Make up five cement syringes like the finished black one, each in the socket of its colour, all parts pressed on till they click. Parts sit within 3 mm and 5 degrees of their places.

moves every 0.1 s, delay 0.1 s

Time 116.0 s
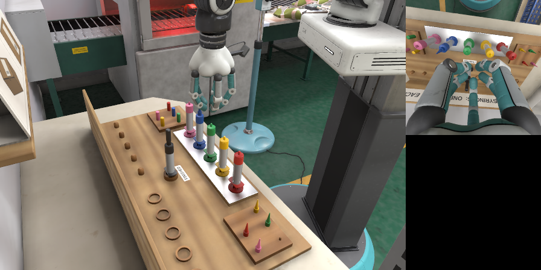C534 R507594416500600501465501407024t500480647i519494646m511516646r489516647l481494646e565455454

R517516451499510500500
R517518451499511500500
R517519451499511500500
R517520452499511500500
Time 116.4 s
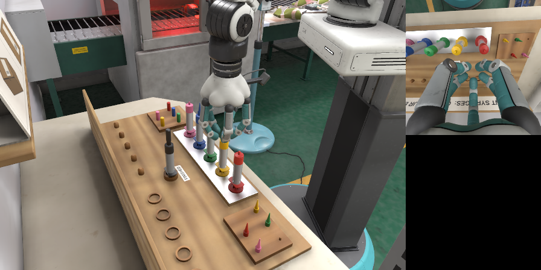C534 R514601395500600501450501413024t500480647i519494646m511516646r489516647l481494646e564461442

R517522453499511500500
R517523453499511500500
R517525454499510500500
R516527456499510500500
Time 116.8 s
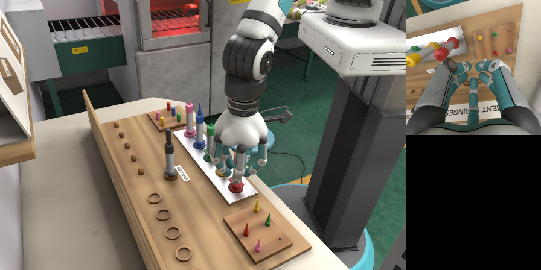C534 R521611374500600501437501423024t500480647i519494646m511516646r489516647l481494646e564471428

R513527463499507500500
R510525471499503500500
R507519483499501500500
R504513493
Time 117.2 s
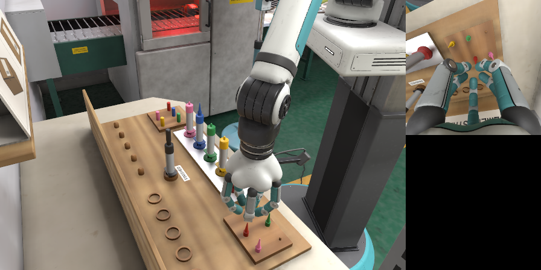C534 R526623359500600501430501428024t500480647i519494646m511516646r489516647l481494646e564483416

hold
hold
R500499501
hold
